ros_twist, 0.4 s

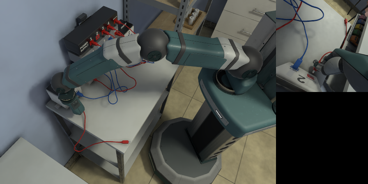R 697 -181 35, 35 -51 -79, -43 66 -61, 0, tips 45 54 113, 20 45 120, 6 40 64. Base. Camera 575 335 841, -20 -53 -82, -96 29 5

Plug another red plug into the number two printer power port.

twist: {linear: {x: 0.015, y: -0.015, z: -0.002}, angular: {x: 0.00, y: 0.03, z: 0.02}}
gripper: {position: 0.000}
thumb: {thumb_x: 0.000, thumb_y: 0.000, thumb_z: 0.000}
index: {index_x: 0.000, index_y: 0.000, index_z: 0.000}
middle: {middle_x: 0.000, middle_y: 0.000, middle_z: 0.000}
cmd_vel: {linear: {x: 0.000, y: 0.000}, angular: {z: 0.000}}
